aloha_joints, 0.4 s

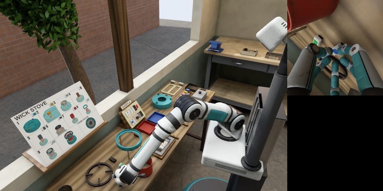R joints -50 52 83 -45 56 18, 568 372 51, 44 -40 -81, 50 85 -15, 25, tips 0 -21 146, 21 -7 146, 12 17 145, -11 16 145, -18 -6 144. Torso joints 664. Base. Camera 134 960 1056, 35 -76 -54, -92 -39 -5
[-0.869, 0.911, 1.451, -0.793, 0.977, 0.310, 0.16, 0.000, -0.021, 0.146, 0.021, -0.007, 0.146, 0.012, 0.017, 0.145, -0.011, 0.016, 0.145, -0.018, -0.006, 0.144, 0.664, 0.000, 0.000, 0.000]

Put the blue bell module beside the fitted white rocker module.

[-0.802, 0.988, 1.226, -0.505, 1.181, 0.487, 0.35, 0.000, -0.036, 0.146, 0.034, -0.011, 0.146, 0.021, 0.029, 0.146, -0.021, 0.029, 0.147, -0.034, -0.011, 0.146, 0.664, 0.000, 0.000, 0.000]
